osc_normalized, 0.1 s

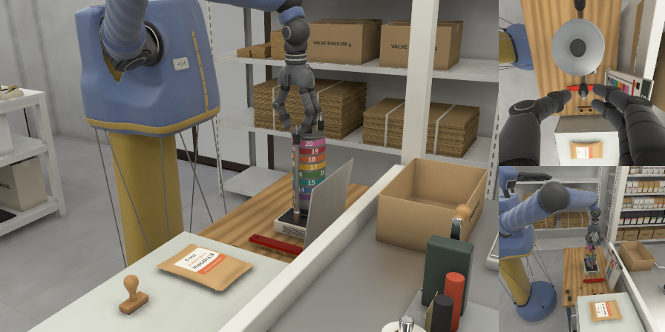R 716 -209 1129, -1 -1 -100, 99 -11 -1, 35, tips 0 -29 177, 15 28 178, -15 28 178. Base. Camera 1410 -1474 1556, -53 77 -36, 83 55 -4

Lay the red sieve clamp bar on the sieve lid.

[0.001, -0.032, 0.044, 0.002, 0.001, 0.127, 0.41, 0.000, -0.029, 0.000, 0.000, 0.029, 0.000, 0.000, 0.023, 0.000, 0.000, 0.000, 0.000]
